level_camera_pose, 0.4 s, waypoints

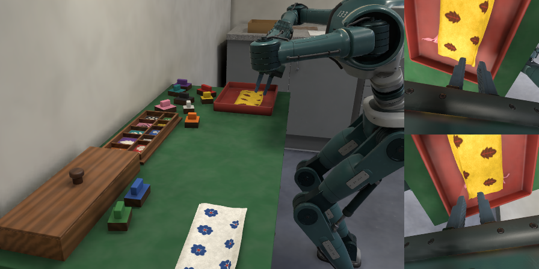R 265 413 1554, -25 97 6, -94 -26 23, 22. L 222 414 1377, -24 97 6, 94 25 -24, 22. Base. Camera 490, 0 40 92, 100 0 0
R566603638475597506406474523022 L556603594476597506594525476022 B500500500

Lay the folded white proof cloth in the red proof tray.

R565595634497600500403497524020 L555595589497600501597503475020
